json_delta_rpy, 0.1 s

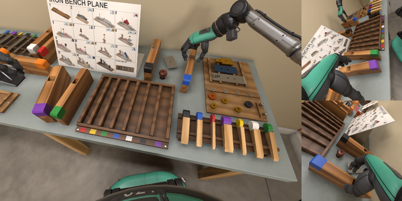R 592 -270 888, 0 -1 -100, 44 90 -1, 41, tips 15 18 125, 23 74 126, 6 74 125, -10 40 66, -21 39 60. L 467 401 969, 0 0 -100, -34 94 0, 96, tips 15 12 123, 21 -106 124, 4 -106 125, -13 -107 122, -28 -104 102. Base. Camera 133 -11 1276, 55 -9 -83, -14 -99 2

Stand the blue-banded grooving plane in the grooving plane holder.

{"right": {"position": {"x": 0.1, "y": -0.2, "z": -6.6}}}
